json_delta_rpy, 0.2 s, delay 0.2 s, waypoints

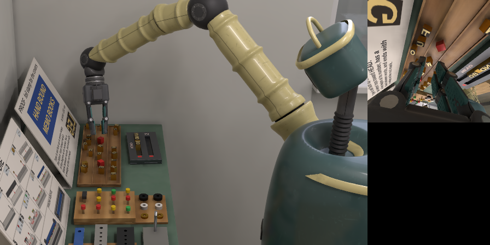R 772 -423 79, -21 42 -88, -90 -43 1, 24. Base. Camera 214 1326 997, 14 -89 -43, -98 -18 5

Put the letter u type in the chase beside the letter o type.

{"arm": {"position": {"x": 33.0, "y": 4.5, "z": -9.5}, "rotation": {"roll": 0.2, "pitch": -0.4, "yaw": 1.0}}, "base": {"forward": 0.0, "left": 0.0, "turn_left": 0.1}}
